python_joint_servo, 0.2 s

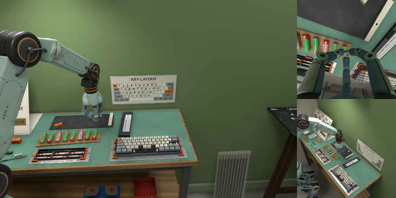R joints 15 22 95 4 53 72, 474 -125 88, -1 1 -100, 3 -100 -1, 14, tips 0 -14 146, 14 7 146, -13 7 147. Torso joints 180. Base. Camera -372 -505 716, 86 11 -50, 14 -99 1
arm.servo_j([0.256, 0.383, 1.663, 0.064, 0.924, 1.251])
arm.gripper.move(0.014)
arm.move_thumb(0.000, -0.014, 0.146)
arm.move_index(0.014, 0.007, 0.146)
arm.move_middle(-0.013, 0.007, 0.147)
torso.move(0.180)
base.move(0.000, 0.000, 0.000)

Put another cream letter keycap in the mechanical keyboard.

arm.servo_j([0.322, 0.384, 1.667, 0.071, 0.924, 1.473])
arm.gripper.move(0.000)
arm.move_thumb(0.000, -0.010, 0.145)
arm.move_index(0.009, 0.005, 0.145)
arm.move_middle(-0.010, 0.004, 0.145)
